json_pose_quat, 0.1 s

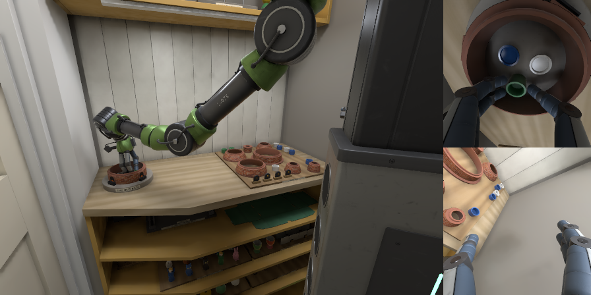R 532 12 1048, 86 38 -35, 42 -12 90, 126, tips 0 -75 146, 12 74 147, -12 74 147. L 168 810 868, -4 -25 -97, 92 36 -13, 34, tips 0 26 145, 12 -24 146, -12 -25 147. Base. Camera -436 171 1239, 88 35 -32, 37 -93 0
{"right": {"position": [0.532, 0.012, 1.048], "rotation": [0.240, 0.543, 0.617, 0.516], "gripper": 0.126, "thumb": [0.000, -0.075, 0.146], "index": [0.012, 0.074, 0.147], "middle": [-0.012, 0.074, 0.147]}, "left": {"position": [0.168, 0.810, 0.868], "rotation": [0.052, 0.555, 0.822, -0.115], "gripper": 0.034, "thumb": [0.000, 0.026, 0.145], "index": [0.012, -0.024, 0.146], "middle": [-0.012, -0.025, 0.147]}, "base": [0.000, 0.000, 0.000]}

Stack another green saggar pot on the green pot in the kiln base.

{"left": {"position": [0.167, 0.810, 0.876], "gripper": 0.036, "thumb": [0.000, 0.027, 0.145], "index": [0.012, -0.026, 0.146], "middle": [-0.012, -0.026, 0.147]}}
